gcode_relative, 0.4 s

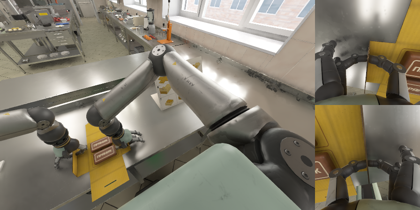R 412 -10 8, -1 -15 -99, 0 -99 15, 0, tips 0 -9 127, 23 79 145, 0 6 129, -23 78 145. L 490 259 7, 0 15 -99, 0 -99 -15, 0, tips 0 9 127, 23 -78 145, 0 -5 129, -23 -78 145. Base. Camera 126 -36 604, 59 -32 -74, -48 -88 0

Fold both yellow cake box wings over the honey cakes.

T1 G91 G1 X0.0 Y7.6 Z21.6
T2 G91 G1 X0.3 Y-7.8 Z22.1
